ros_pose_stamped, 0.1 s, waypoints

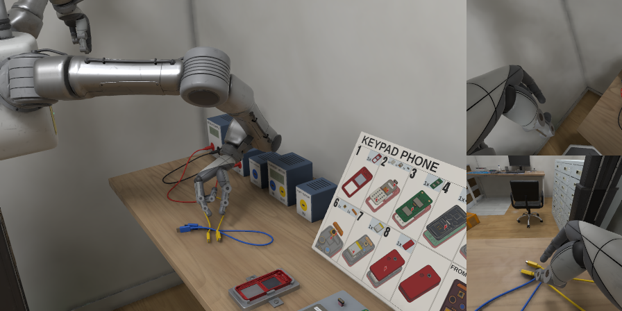R 439 -359 63, -19 -51 -84, -95 31 2, 7, tips 16 34 134, 17 67 136, 7 47 80, -11 43 72. L 287 129 432, 5 -7 -100, -35 -93 4, 10, tips 17 -32 122, 18 -69 123, 7 -47 80, -11 -43 71. Base. Camera 5 -1395 670, 40 83 -38, 88 -46 -8
right_pose: {position: {x: 0.4385, y: -0.3587, z: 0.0634}, orientation: {x: 0.564, y: -0.775, z: 0.159, w: 0.238}}
right_gripper: {position: 0.0071}
right_thumb: {thumb_x: 0.0157, thumb_y: 0.0336, thumb_z: 0.1345}
right_index: {index_x: 0.0165, index_y: 0.0667, index_z: 0.1359}
right_middle: {middle_x: 0.0067, middle_y: 0.0471, middle_z: 0.0802}
right_ring: {ring_x: -0.0107, ring_y: 0.0433, ring_z: 0.0716}
left_pose: {position: {x: 0.2875, y: 0.1295, z: 0.4320}, orientation: {x: 0.983, y: -0.179, z: 0.032, w: 0.028}}
left_gripper: {position: 0.0100}
left_thumb: {thumb_x: 0.0166, thumb_y: -0.0320, thumb_z: 0.1225}
left_index: {index_x: 0.0181, index_y: -0.0691, index_z: 0.1234}
left_middle: {middle_x: 0.0071, middle_y: -0.0474, middle_z: 0.0802}
left_ring: {ring_x: -0.0110, ring_y: -0.0435, ring_z: 0.0710}
base: {forward: 0.0000, left: 0.0000, turn_left: 0.000}

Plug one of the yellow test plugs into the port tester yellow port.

right_pose: {position: {x: 0.4302, y: -0.3870, z: 0.0538}, orientation: {x: 0.566, y: -0.776, z: 0.116, w: 0.253}}
right_gripper: {position: 0.0041}
right_thumb: {thumb_x: 0.0158, thumb_y: 0.0353, thumb_z: 0.1345}
right_index: {index_x: 0.0166, index_y: 0.0660, index_z: 0.1355}
right_middle: {middle_x: 0.0067, middle_y: 0.0471, middle_z: 0.0809}
right_ring: {ring_x: -0.0107, ring_y: 0.0433, ring_z: 0.0706}
left_pose: {position: {x: 0.2871, y: 0.1288, z: 0.4322}, orientation: {x: 0.983, y: -0.177, z: 0.034, w: 0.030}}
left_gripper: {position: 0.0106}
left_thumb: {thumb_x: 0.0167, thumb_y: -0.0315, thumb_z: 0.1225}
left_index: {index_x: 0.0181, index_y: -0.0689, index_z: 0.1233}
left_middle: {middle_x: 0.0070, middle_y: -0.0475, middle_z: 0.0803}
left_ring: {ring_x: -0.0110, ring_y: -0.0435, ring_z: 0.0711}
base: {forward: 0.0000, left: 0.0002, turn_left: 0.000}
